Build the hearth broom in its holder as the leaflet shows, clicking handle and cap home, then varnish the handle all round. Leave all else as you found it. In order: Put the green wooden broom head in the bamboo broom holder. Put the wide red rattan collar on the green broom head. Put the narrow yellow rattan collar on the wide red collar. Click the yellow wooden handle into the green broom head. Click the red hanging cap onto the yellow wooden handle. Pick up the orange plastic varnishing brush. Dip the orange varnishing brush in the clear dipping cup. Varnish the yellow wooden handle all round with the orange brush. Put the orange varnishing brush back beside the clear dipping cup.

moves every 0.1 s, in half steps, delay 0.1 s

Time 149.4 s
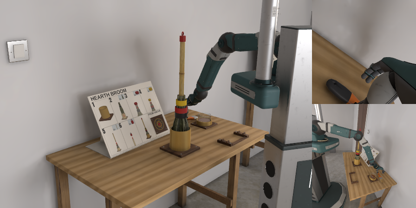C517 R537673743489598519452478585062t515508624i521585625m504585625e585556667

R522508501480504488500
R524506501480504488500
R524508499483504490500
R518506502485502492500
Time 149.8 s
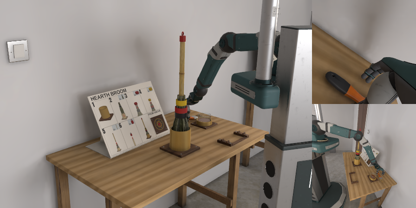C517 R542675743497600506453493588062t515508624i521585625m504585625e587555668

R510504501
R504500501496500499500
hold
R502500500500500500500
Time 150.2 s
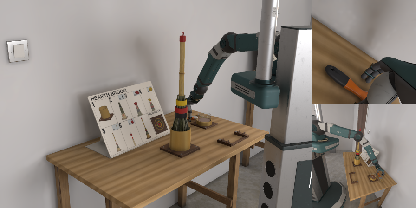C517 R544675743500600500453500588062t515508624i521585625m504585625e588556668

Rt500505500i500495500m500495500
R502502498
R503504496i500495500m500495500
Rt500504500i500495500m500495500
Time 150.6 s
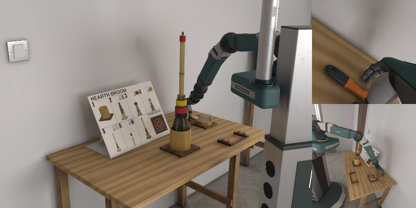C517 R544676742500600500453500588054t515512625i521581625m504581625e588556668

R502502498t500504500i500495500m500495500
Rt500504500i500495500m500495500
Rt500504500i500495500m500495500
Rt500504500i500495500m500495500
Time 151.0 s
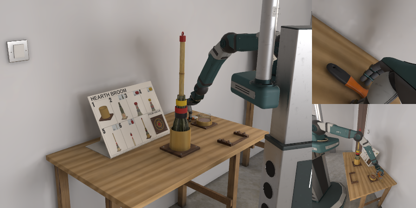C517 R545676742500600500453500588043t515517625i521575625m504575625e588556668

Rt500504500i500495500m500495500
Rt500505500i500495500m500495500
Rt500505500i500495500m500495500
Rt500505500i500495500m500495500
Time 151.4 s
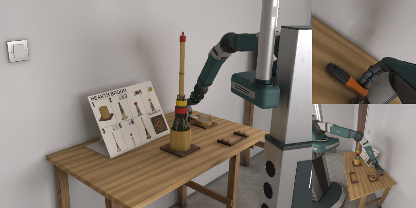C517 R545676742500600500453500588034t515521625i521570625m504569625e588556668

Rt500505500i500495500m500495500
Rt500505500i500494500m500495500
Rt500506500i500494500m500495500
Rt500506500i500494500m500495500
